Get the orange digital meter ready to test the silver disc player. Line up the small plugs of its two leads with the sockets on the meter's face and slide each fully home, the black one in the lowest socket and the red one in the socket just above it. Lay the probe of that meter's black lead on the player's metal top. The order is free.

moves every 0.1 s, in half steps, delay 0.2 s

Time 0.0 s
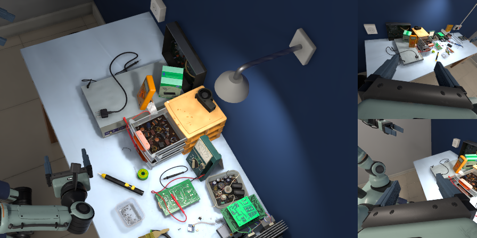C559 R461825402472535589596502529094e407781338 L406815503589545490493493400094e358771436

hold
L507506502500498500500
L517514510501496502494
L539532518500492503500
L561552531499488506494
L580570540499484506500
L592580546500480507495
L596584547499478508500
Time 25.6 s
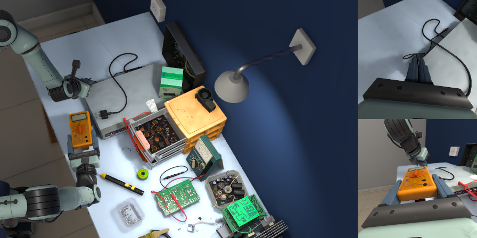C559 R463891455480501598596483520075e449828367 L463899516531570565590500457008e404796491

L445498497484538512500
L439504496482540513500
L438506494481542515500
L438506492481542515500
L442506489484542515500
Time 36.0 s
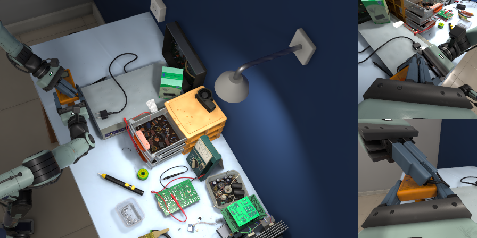C559 R444893501464501593592487536075e443840398 L454885492576559474461510408007e381783487

hold
hold
L500500500500500500500
hold
hold
hold
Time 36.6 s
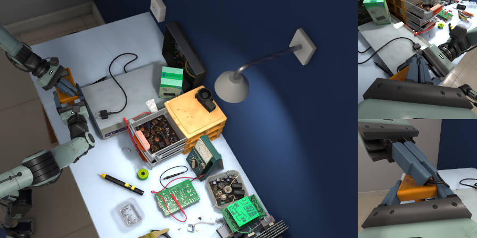C559 R444891501464500593592486536075e443839398 L454883492576559474461510408007e380782486

hold
L500498500500500500510
L500498500500500500507
hold
hold
hold
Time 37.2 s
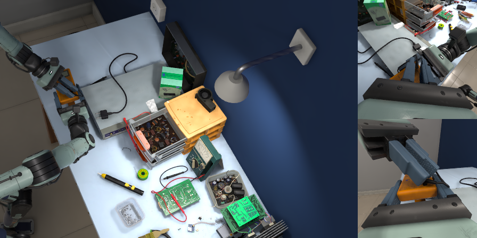C559 R445892501464501593592486536075e443839398 L454883492577559474461510408015e380782486

hold
L497490500
L498480497498502501500
L502466493500504503500
L513460490500508503503
L541464484501514504500
L570474480499524506507
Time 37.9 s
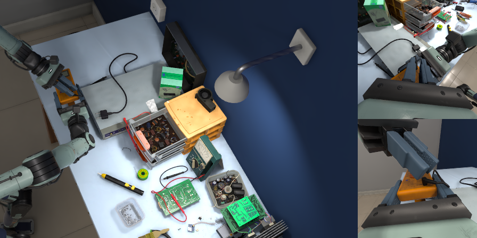C559 R445892501464501593592486536075e443839398 L454880491576560473460509409014e379781484

L599488472500532507500
L614500469500538510504
L620516467501538512500
L617530466501540512504
L611550468503540510500
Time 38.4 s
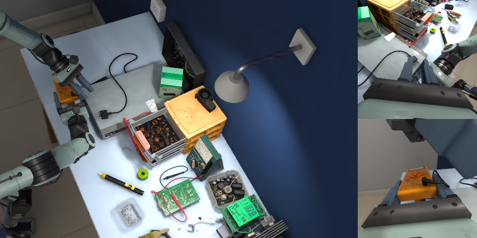C559 R445892501464501593592486536075e443839398 L470876486566563459443507418025e384783486

L607564469502540509503
L602572473502538509500
L593570474500536510500
L575556480500528507500
L555540486501520504500
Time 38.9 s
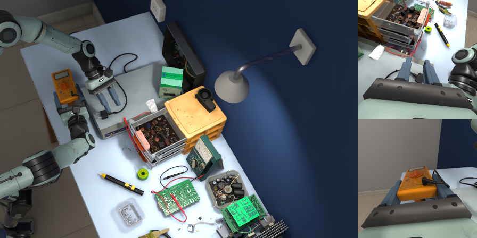C559 R445892501464501593592486536075e443839398 L492887480547568444422502437032e406800493

L531524494501510502500
hold
hold
L502500499500500500500
hold
